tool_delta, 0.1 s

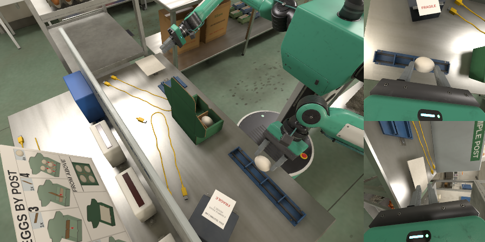R -108 640 936, -75 42 -51, -35 -91 -23, 17. L 261 614 289, -34 91 -23, -57 0 82, 54. Base. Camera 726, -2 81 59, 100 2 0

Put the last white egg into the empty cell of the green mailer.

R500500500 L500553501500500500497 B500500500
